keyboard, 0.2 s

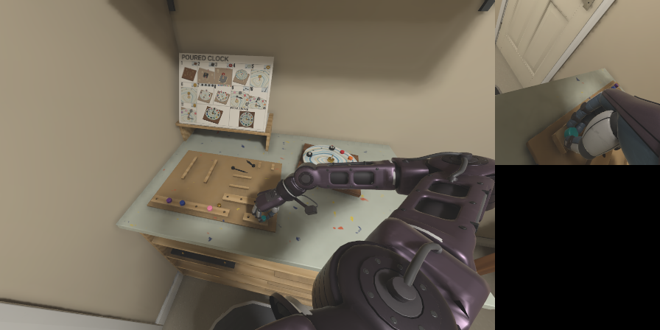R 53 493 271, -7 100 -1, -99 -7 -14, 9, tips 13 28 104, 20 49 106, 5 51 105, -8 34 49, -18 34 44. Base. Head -34 44. Camera 530, 0 69 72, 100 0 0

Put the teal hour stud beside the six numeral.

> r7 x9
